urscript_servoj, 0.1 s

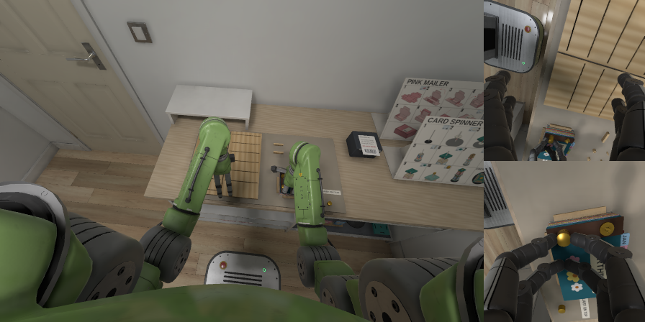R joints -7 -4 16 97 125 141 140, 441 -157 65, 1 -1 -100, 99 -14 1, 13, tips 18 -15 146, 18 14 146, -18 6 144, -18 -7 144. L joints -14 -36 81 66 57 -144 -93, 415 111 167, 0 0 -100, 97 26 0, 126, tips 18 74 147, 18 -75 147, -18 -74 147, -18 74 147. Torso joints 765. Base. Camera 100 6 816, 51 5 -86, 10 -99 0
servoj([-0.1170, -0.0642, 0.2848, 1.6988, 2.1754, 2.4663, 2.4410]) # right
rq_move(229) # right
set_thumb([0.018, -0.015, 0.146]) # right
set_index([0.018, 0.014, 0.146]) # right
set_middle([-0.018, 0.006, 0.144]) # right
set_ring([-0.018, -0.007, 0.144]) # right
servoj([-0.2528, -0.6276, 1.4208, 1.1471, 0.9970, -2.5148, -1.6306]) # left
rq_move(0) # left
set_thumb([0.018, 0.074, 0.147]) # left
set_index([0.018, -0.075, 0.147]) # left
set_middle([-0.018, -0.074, 0.147]) # left
set_ring([-0.018, 0.074, 0.147]) # left
set_torso([0.765])
set_base([0.000, 0.000, 0.0000])

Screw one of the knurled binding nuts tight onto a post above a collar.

servoj([-0.1233, -0.0602, 0.2445, 1.7451, 2.1577, 2.4933, 2.8289]) # right
rq_move(255) # right
set_thumb([0.018, -0.011, 0.145]) # right
set_index([0.018, 0.009, 0.144]) # right
set_middle([-0.018, 0.004, 0.143]) # right
set_ring([-0.018, -0.005, 0.143]) # right
set_index([0.018, -0.074, 0.147]) # left
set_base([0.000, 0.000, 0.0001])
